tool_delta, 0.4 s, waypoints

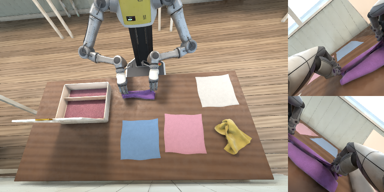R -217 937 499, 5 89 -46, 10 -47 -88, 0, tips 17 41 135, 24 55 136, 7 54 135, -11 51 132. L -20 930 511, -1 89 -46, 3 46 89, 0, tips 17 -42 135, 25 -54 135, 5 -52 136, -11 -52 132. Base. Camera 999, -8 89 44, 100 9 0

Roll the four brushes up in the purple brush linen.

R499484500488499502500t503525491i498485494m499494497r500500500 L499524506512500501500t503474489i496513495m500507496r500499500 B500500500
